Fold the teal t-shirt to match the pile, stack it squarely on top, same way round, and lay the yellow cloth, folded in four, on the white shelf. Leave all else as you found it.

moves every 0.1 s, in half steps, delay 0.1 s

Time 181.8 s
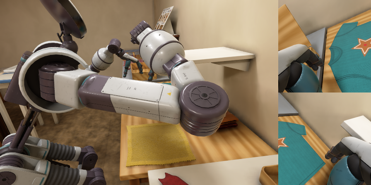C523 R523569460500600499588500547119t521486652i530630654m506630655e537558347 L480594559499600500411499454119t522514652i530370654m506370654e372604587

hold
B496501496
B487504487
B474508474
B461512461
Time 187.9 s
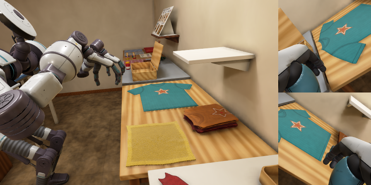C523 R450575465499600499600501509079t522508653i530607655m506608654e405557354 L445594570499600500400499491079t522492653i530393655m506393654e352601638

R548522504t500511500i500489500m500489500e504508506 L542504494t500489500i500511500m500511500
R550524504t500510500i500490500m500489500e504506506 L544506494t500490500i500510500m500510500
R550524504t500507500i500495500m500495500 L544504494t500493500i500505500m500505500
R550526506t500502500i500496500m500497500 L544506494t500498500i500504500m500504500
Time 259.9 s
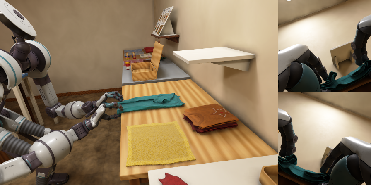C523 R460622467591525534526403503024t522536653i530578654m506582654e351618346 L457625496595526482473596498021t522462653i530423653m506419654e303664562

R498498500t500504499i500498500m500498500 Lm500505499
Rt500505499i500496499 L500494500t501483495
Rt500505499i500496499m500498499 Lt501485496i500503500
Rt500505499i500497499 L500494500500500498500t501487496i500502500
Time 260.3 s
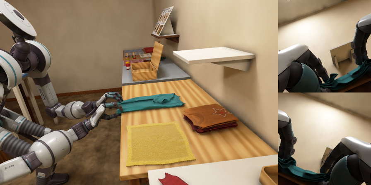C523 R460622467591525534526403503018t522540652i530576653m506580654e351618346 L457625496595526482473596498015t522461653i530428652m506424653e303664562

Rt500496502i500503502m500499501 Lt501488497i500500501m500500501
Rt500497501i500504501m500501501 Lt501491498i500499501m500499501
Rt500504500i500498500m500498500 Lt500493499i500498501m500498501
Rt501513496i500491497m500495498 Lt501490498i499500500m500500501
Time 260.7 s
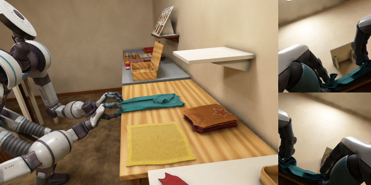C523 R460622467591525534526403503019t522539653i530577654m506579654e351618346 L457625496595526482474596498016t521462653i530427653m506424653e303664562

Rt501517495i500489497m500494498 Lt501487497i500502499m500501500
Rt501514496i500492498m500495499
R500500500t500502500i500499500m500499500 L500498500t501488497
Rt500502500i499498500 Lt501485496i500503499m500502499
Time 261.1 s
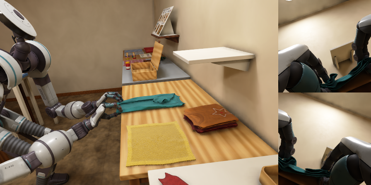C523 R459622467591525534526403503003t522549650i530570652m506574653e351618346 L457625496595526482474596498016t521462654i530428653m506424654e303664562

R500500500t500505499i499495499m500498500 Lt502477493i499508498m500504498
Rt501508497i499493498m500497499 L498496500t503473491i499510497m500505498
R500500500t501510496i500491497m500496499 Li500510497m500505499
R498500500t501513496i500490497m500496499 Lt503472491
Rt501513495i500489496 Li500509497m501504499
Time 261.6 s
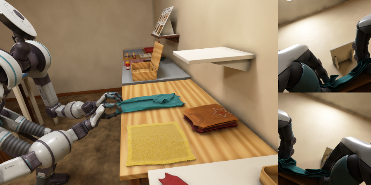C523 R459622467591525534526403503000t522550650i530570653m506571652e351618345 L457625496595526482474596498012t521462654i530431652m506427653e303664562

Rm500497499 Lt503471490i499509496m501505498
Rt501507498i500493498m500499500 Lt503470490i499510496
Rt501503500i500495499m500500501
Li500509497
Rt501505499m500499500 L498498500i500509497
Ri499494498m500498499
Lm500505499
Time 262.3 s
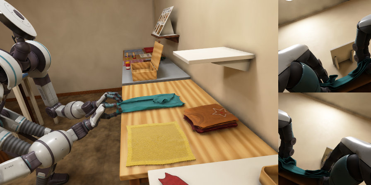C523 R459622467591525534526403503001t522549652i530570654m506571654e351618345 L457625496595525482474596497011t521461654i530432652m506428653e303664562

hold
Rt501506498 Lm500506498
Lt503469490i499510497
hold
L498498500t503469489
Lt503468489i500511496m500506498
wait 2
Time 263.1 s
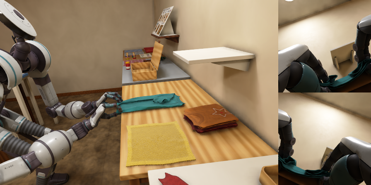C523 R459622467591525534526403503001t522549652i529570654m506570653e351618345 L457625496595525482474597497010t521462655i529433653m506429653e303664563

L496498502m500507498
hold
L500502502
R500500500 Li500514495
Lt503477491
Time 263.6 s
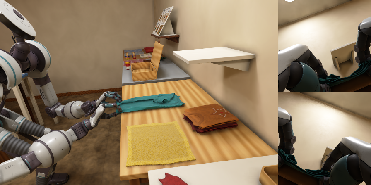C523 R459622467591525534526403503000t522549652i529570654m506570653e351618345 L456624496595525482474597498001t521452653i529431654m506431653e303664563

hold
hold
hold
R502492500500500502500 L502498500500498504500e494502484
R500484500500500506500 L502488500500498506500m501506498e494502478
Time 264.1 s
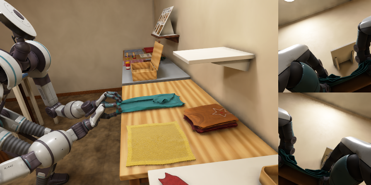C523 R459622467591525534526403503000t522549652i529570654m506570653e351618345 L456624496595525482474597498000t522451652i531430654m506431653e303664563

R500478500500500508500 L500482502500500508500e498502484
R498476500500500508500 L500478502500500508500t502484494i499511496m500503499e506502496
R500472500498502508500 L500474502498500508500t501491497i499507498m500501500e518500512
R500470500498500510500 L500472500498500510500e526496524
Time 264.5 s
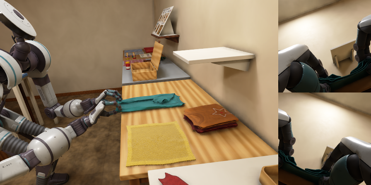C523 R459618467589530534531405503000t522549652i529570654m506570653e352616344 L456620497594530483469595497000t522451652i531430654m506432653e303664560

R498468500500500510500 L500472500500500512500e532494528
R498466500500500510500m500499500 L500470500500500512500t501490497e540492538
R500466500500500512500 L500468500498500512500e550490546
R502464500500500512500 L502464502498500512500t501489497m500502499e554486546
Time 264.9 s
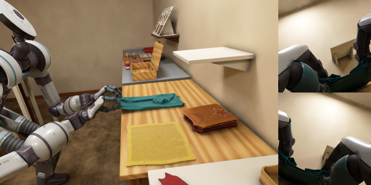C523 R458611467587537534538407503000t522549652i529570654m506570653e353612342 L456614496591537482462592497000t521451653i530430655m506431654e310663566

R502462500498500512500 L502464500500500512500t501487496i499509497e556486540
R502462498498500514500 L502464500500500514500t502485495i499511496m500503498e556486532
R502462498500500516500 L500464500498500516500t502485495m500504498e558486526
R502460500500502516500 L502460500498500516500t502483494i500512496e562484520
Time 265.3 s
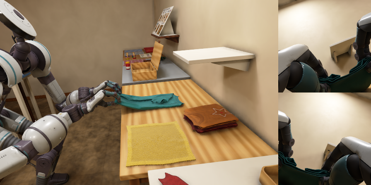C523 R459604467583545533547412504000t522549652i529570654m506570653e357606340 L456607497587545482453588496000t521451653i530430655m506431654e321660574

R502460500498502516500 L502460500498500516500t502482493m500504498e564484514
R504460500498500516500t501507498i500493498m500498500 L504462502498500516500t503480493i500514495m500505498
R504462500498500516500 L504462502498500516500t503477491i499515493m500506497
R504462500500500516500 L504462500500500516500i499516493
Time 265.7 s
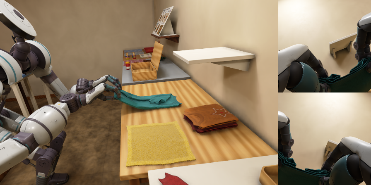C523 R459596467577555533557418505000t522549652i529570654m506569653e363600339 L457599497581555482443582494000t521451653i530431655m506432653e335657577

R504462500500500516500t501508498i500493498e530464496 L504462500500500516500t503476490
R506462500498500514500 L504464500498500516500
R506464500498500514500t501509497m500498499 L504464500498500516500
R506466500500500514500t501508498 L504466500500500514500e562478490
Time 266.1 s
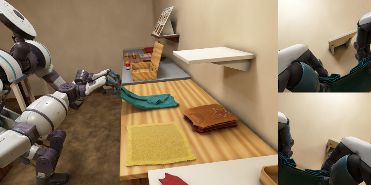C523 R459589467570564532566425506000t521549652i530569654m506569654e369593338 L457592497574564481434575494000t521450653i531430654m505433653e348654575

R506468500500500514500 L506468500500500514500
R506470500498500512500 L506470502498500514500
R504472500498500512500i500493498 L506472502498500512500
R504474500500500510500 L504476500500500510500
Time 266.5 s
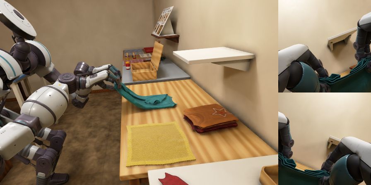C523 R460583467564570532573432506000t521549652i530569654m506568653e374588339 L458586497568571481427568493000t521450653i531431654m505433653e360650571

R504478500500500508500t501510496i500491497m500498499 L504478500500500510500
R504482500500500508500t501509497i499492497e516480502 L502482500500500508500
R502490500 L502488500500500504500
hold
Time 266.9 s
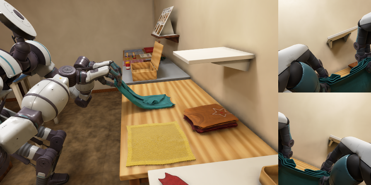C523 R461578467558575531578438506000t521549652i530569654m505568653e378584339 L459581497562576480422562493000t521450653i531431654m505433653e368646568

hold
hold
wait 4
R508498502500500504500 L508500500500500502500
R516498502498500506500 L518500502498500504500
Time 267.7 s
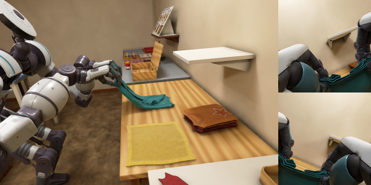C523 R461577467557576531578438506000t521549652i529569654m505568653e378584339 L459580497562576480421561493000t521450653i531431654m505433653e369646568

R522500502498500506500 L522500504498500506500
R524500502500500506500 L522500504500500508500
R524498504500500506500 L524500504500500508500
R526500504500500508500 L524498502498500506500e520484504
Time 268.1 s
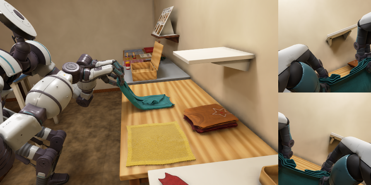C523 R465577467554579531581442507000t521549652i529569654m505568653e381583341 L463581497558579480419558492000t521450653i531431654m505433653e372644566

R528502504500500508500 L526500504498500508500e524478514
R530500504498500508500 L528500504500502508500e528472522
R530500504498500508500 L530498504500502508500e532468528
R530500504500500508500 L530498504498500508500e530472520
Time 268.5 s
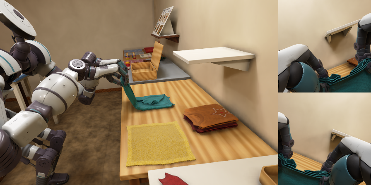C523 R470578468550581530584446507000t521549652i529569654m505568653e386583344 L468581498554581479416554492000t521450653i531431654m505433653e377639569

R532502502500500510500 L532498506498500510500
R534500504500500510500 L534498504498500510500
R536500504500500510500 L536500504500500510500
R536502504498500510500e524488516 L536500506500500510500
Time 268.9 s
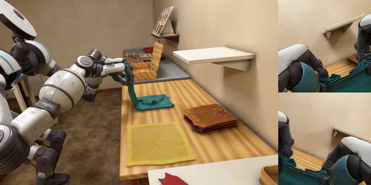C523 R477578469543585530588453508000t521548652i529569654m505567653e390582348 L475580499548585478412547492000t521450653i531431654m505433653e384634570

R538502504498500510500 L536500506498500510500
R538504506498500510500t502510497 L538502506498500510500
R538506504500500510500t501509497 L538506504500500510500e522478498
R540508504500500510500 L540508504500500510500e524468516
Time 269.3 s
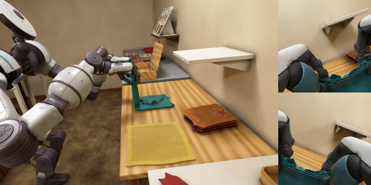C523 R485579470536589529591460508000t521548652i529569654m505567653e396580352 L483581500541589477409540492000t521450653i531431654m505433653e389630568

R540508504500500512500 L540506506498500512500e528460530
R540510506498500512500 L540508508498500512500e526466520
R540510506498502510500 L540510506498500510500
R542510504500502510500 L542512506498500510500
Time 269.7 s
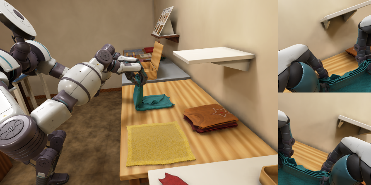C523 R494581471528592528595469509000t521548652i529568654m505567653e401579357 L492583501533592477405531491000t521450653i531431654m505433653e394623572

R540512504500500512500 L540512504498500512500
R540514504498500512500 L540512506500500512500
R538514506498500512500 L540514504500500512500
R538514504500500512500i500493498e522490524 L538514506498500512500e520470510
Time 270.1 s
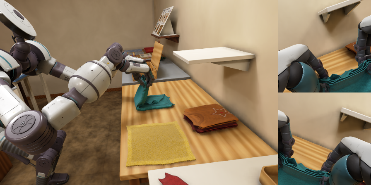C523 R502583472519594528597477509000t521548652i529568654m505567653e407579363 L500586502524594476403523491000t521450653i531431654m505433653e399619569

R538518504500500512500 L538514504498500512500e522460526
R538518504498500510500t502510497i500492498 L538518508500500510500e518466516
R538522506498500510500t502509497i500493497 L538522506498500510500e516478496
R538524504498502512500 L538522504498500512500
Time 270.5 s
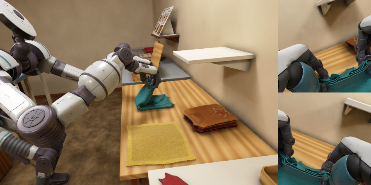C523 R510587473510596527599487509000t521548652i530568655m505567653e411577369 L508589503515596476401514491000t521450653i531431654m505433653e403612571

R536526504500502512500 L536524504498500512500
R534526504500500512500t502511497i499492498m501498500 L534524504498500512500e516474502
R532526504498500512500t501509497i499493498 L532526504500500510500e516466516
R530526504498500510500 L532524506500500510500e516470508
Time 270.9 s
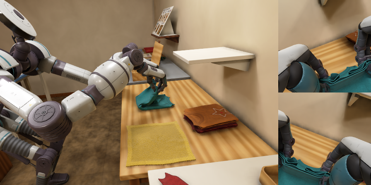C523 R518592474501596526600496509000t521549652i530569654m506567653e416577375 L516595504506596474400504491000t521450653i531431654m505433653e407607570

R528526504498500510500i500492497 L530524504498500510500e514480492
R526526502500500510500t502510497 L526526502498500510500
R526524502500500508500t502511496i500492497 L524524502500500510500
R522526500498502508500t502510497 L522526502500500510500
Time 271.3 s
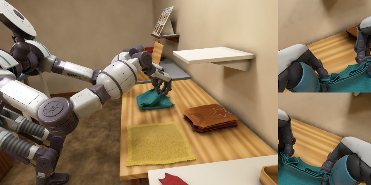C523 R524598475493596526599505509000t521548653i530568654m506567653e420577382 L522600505498596473400496491000t521450653i531431654m505433653e410602569

R520524502498500508500 L520524502500500508500
R520524502500500508500 L520524502498500506500
R518524502500500508500 L518522502498500506500
R516524502498500506500 L516524502500500506500
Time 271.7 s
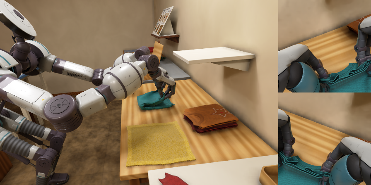C523 R528603475487596525599512509000t521548653i530568654m506567653e422577388 L526606505491596473401489492000t521450653i531431654m505433653e412599566

R514524500498500506500 L516522500500500506500
R512522502500500506500 L514522500500500506500
R512522500500500506500 L512520500500500506500
R512520500498500504500i500493498 L512520502500500506500
